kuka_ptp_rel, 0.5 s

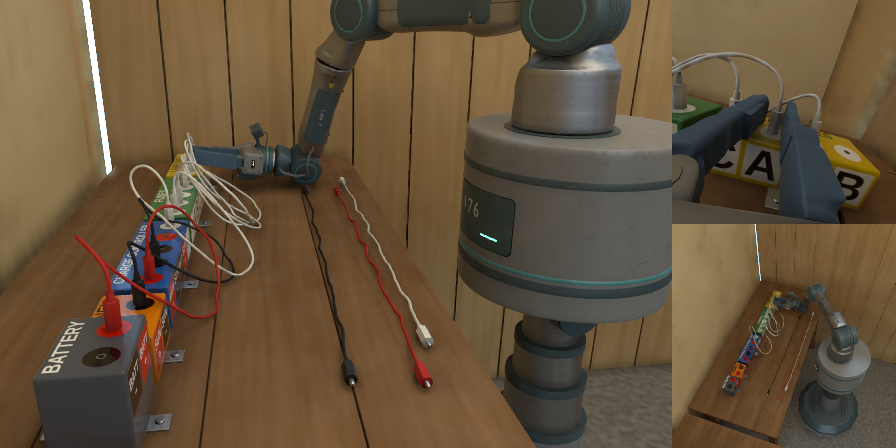R joints 63 84 72 124 86 21, 547 -555 866, 98 -10 15, -10 -99 -3, 20. Torso joints 229. Base. Camera 669 762 1160, -31 -89 -34, -95 33 0

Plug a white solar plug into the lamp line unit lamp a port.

PTP_REL {A1 0.00, A2 -0.12, A3 0.30, A4 0.00, A5 0.32, A6 -0.35}
GRIP(20.4)
